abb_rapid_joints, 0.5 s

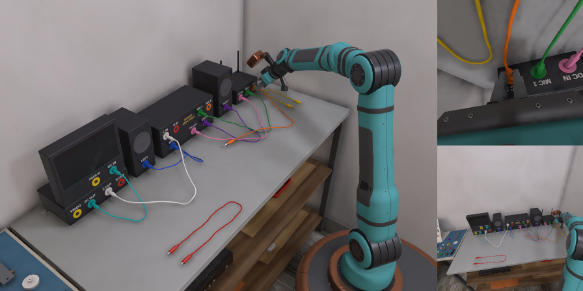R joints 37 14 101 36 36 -57, 769 -434 40, 63 -4 -78, 7 100 0, 12. Camera -19 1035 955, 46 -66 -60, -83 -56 -2
MoveAbsJ [36.8,14.3,100.6,35.8,36.1,-56.7], vmax, fine, tool0;
g_MoveTo 12.1;

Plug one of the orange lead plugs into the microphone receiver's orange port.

MoveAbsJ [36.7,14.5,100.6,36.6,35.6,-57.3], vmax, fine, tool0;
g_MoveTo 0.2;
